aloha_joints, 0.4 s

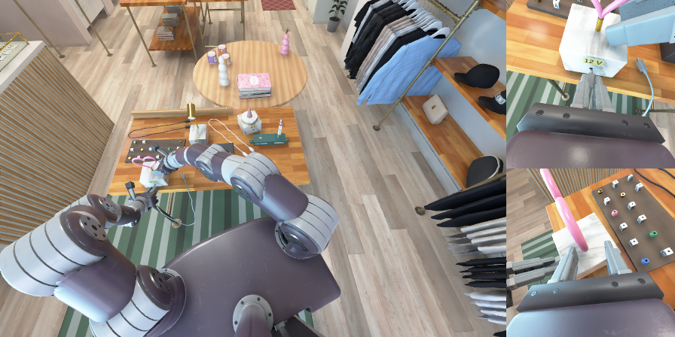R joints -29 76 30 29 92 19 71, 614 194 884, 45 61 -65, 80 -60 0, 51. L joints 20 42 81 42 132 38 15, 532 254 839, 73 -22 -64, -29 -96 0, 12. Torso joints 800. Base. Camera 1 -26 1666, 47 -20 -86, -40 -92 0
[0.353, 0.728, 1.409, 0.725, 2.298, 0.665, 0.269, 0.13, -0.498, 1.321, 0.521, 0.498, 1.610, 0.326, 1.236, 0.54, 0.800, 0.000, 0.000, 0.000]

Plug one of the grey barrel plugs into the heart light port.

[0.354, 0.743, 1.401, 0.717, 2.295, 0.663, 0.273, 0.01, -0.500, 1.366, 0.471, 0.516, 1.576, 0.316, 1.264, 0.54, 0.799, 0.000, 0.000, 0.000]
